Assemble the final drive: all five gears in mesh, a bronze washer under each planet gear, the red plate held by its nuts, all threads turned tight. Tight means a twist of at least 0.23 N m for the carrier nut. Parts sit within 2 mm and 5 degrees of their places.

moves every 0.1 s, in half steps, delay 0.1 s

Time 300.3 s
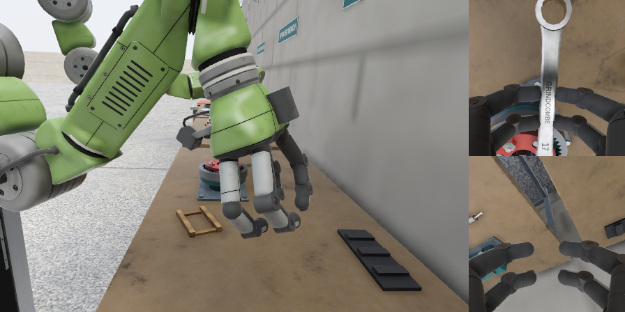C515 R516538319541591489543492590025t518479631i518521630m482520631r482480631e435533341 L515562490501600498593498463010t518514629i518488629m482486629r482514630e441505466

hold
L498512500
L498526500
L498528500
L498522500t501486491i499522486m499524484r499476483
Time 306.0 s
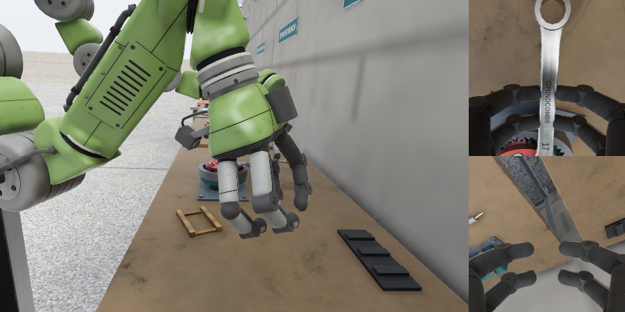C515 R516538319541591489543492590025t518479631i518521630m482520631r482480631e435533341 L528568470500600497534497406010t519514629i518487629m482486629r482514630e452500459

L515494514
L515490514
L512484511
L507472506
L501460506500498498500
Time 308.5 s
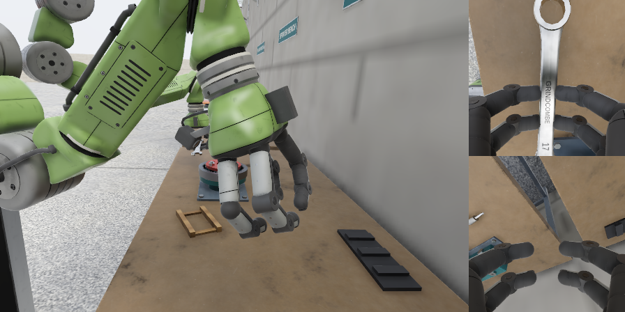C515 R516538319541591489543492590025t518479631i518521630m482520631r482480631e435533341 L467573523505600500599495510010t519514629i518487629m482486629r482514630e410517469

L486542507499486504500
L496534501502492500500t499487492i501523485m501524483r501476485
L500528498502496498500
L498528498
L498526500500500500500
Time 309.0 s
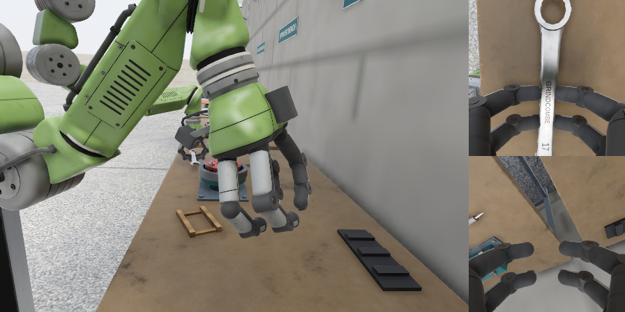C515 R516538319541591489543492590025t518479631i518521630m482520631r482480631e435533341 L464584525503600499598498520010t518514629i518488629m482486629r482514630e410520469

L498524500
L498514500
hold
hold
hold
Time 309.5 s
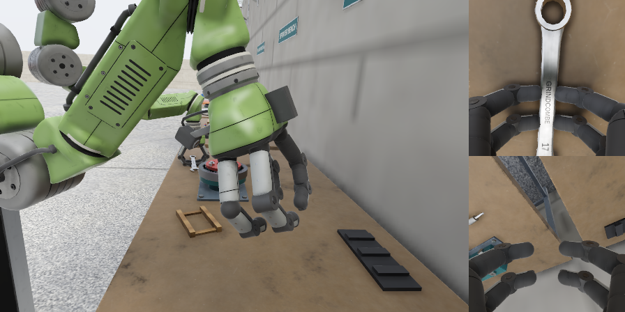C515 R516538319541591489543492590025t518479631i518521630m482520631r482480631e435533341 L464588525502600499598498520010t518514629i518488629m482486629r482514630e410521469

hold
Lt500490494i501518489m501519488r501481489
Lt500496498i500507497m500507497r500493497
Lt500501500i500500501m500501500r500499500
Li500499500m500499500r500501500
Lt500501499i500499499m500499499
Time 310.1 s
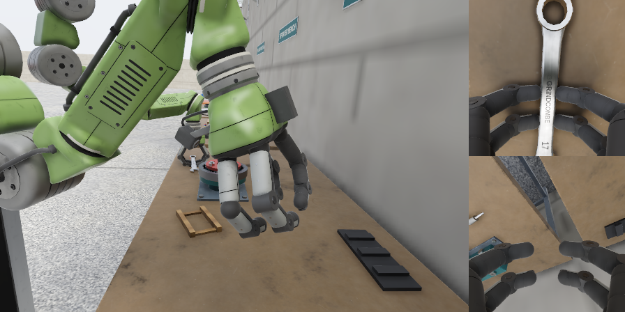C515 R516538319541591489543492590025t518479631i518521630m482520631r482480631e435533341 L464588525502600499598498520015t518517630i518486631m482484631r482516631e410521469

Lt500502499i500498499m500499499r500501499
Lt500505499i500494499m500495499r500505499
Lt500509501i500489500m500491500r500510499
Lt500506501i500491501r500508500
Lm500495501
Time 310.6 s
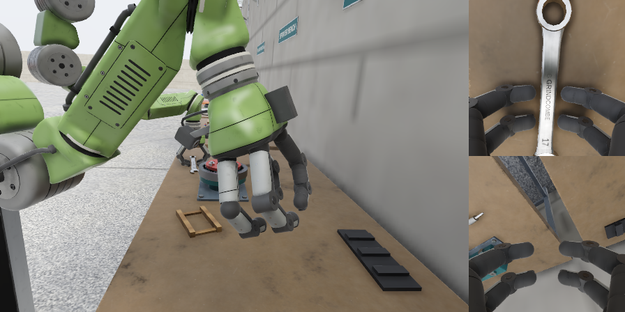C515 R516538319541591489543492590025t518479631i518521630m482520631r482480631e435533341 L464588525503600499598498520031t518524630i518477630m482477630r482524630e410521469

hold
hold
L498496500
L498480500
L500460502502500498500t500502500i500498500m500497500r500502500
L506436508507500495500t500508501i500492501m500492501r500508501
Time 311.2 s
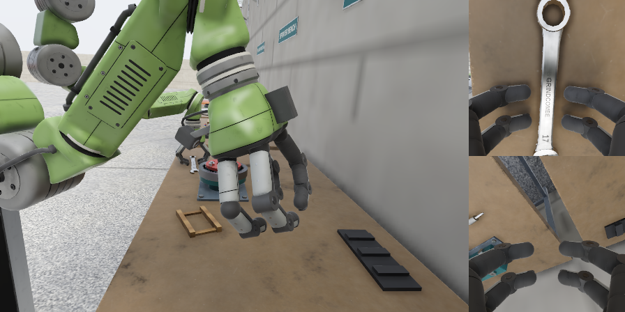C515 R516538319541591489543492590025t518479631i518521630m482520631r482480631e435533341 L464584525503600500598497520034t518525630i518475630m482475631r482525630e410520469

L513420513510500494500t500511506i500487508m500487508r500513508
L523406524512500492500t500510508r500511508
L530400531512500491500
L531402534515500489500
L528412531515500487500
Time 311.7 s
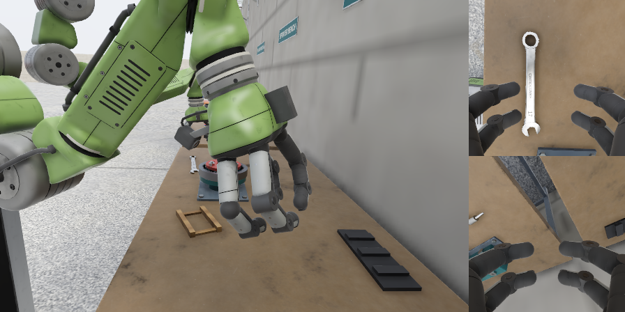C515 R516538319541591489543492590025t518479631i518521630m482520631r482480631e435533341 L471560532511599511597487519059t518537638i518462638m482462638r482538638e412514471

L523426526519500480500
L516440520524500475500
L509456514523498479500
L506470508518498484500
L505484505510500490500
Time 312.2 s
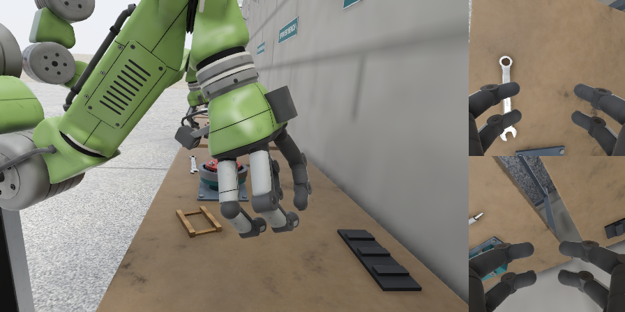C515 R516538319541591489543492590025t518479631i518521630m482520631r482480631e435533341 L476545538529591530593466515059t518537639i518462638m482462639r482538638e409516468

L502494502
hold
hold
hold
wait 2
L497500497
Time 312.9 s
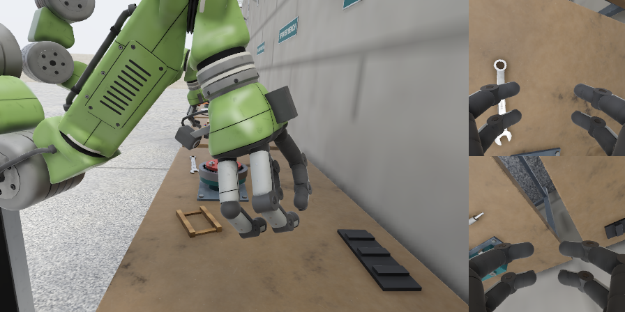C515 R516538319541591489543492590025t518479631i518521630m482520631r482480631e435533341 L477545538529591530593465515059t518537639i518462638m482462639r482538638e408516467

hold
hold
hold
hold
hold
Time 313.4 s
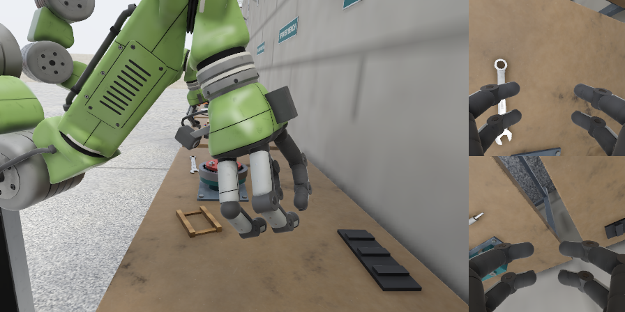C515 R516538319541591489543492590025t518479631i518521630m482520631r482480631e435533341 L476545538529591530593465515059t518537639i518462638m482462639r482538638e408516467

hold
hold
hold
hold
hold
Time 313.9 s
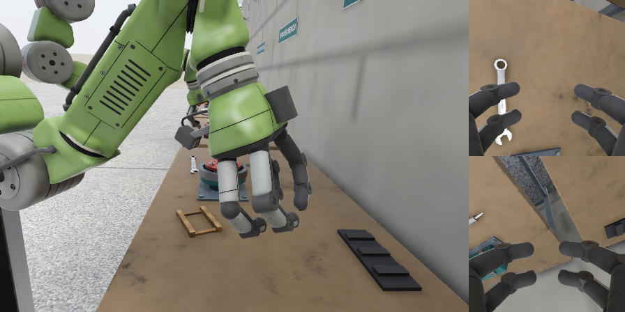C515 R516538319541591489543492590025t518479631i518521630m482520631r482480631e435533341 L476545538529591530593465515059t518537639i518462638m482462639r482538638e408516467

done
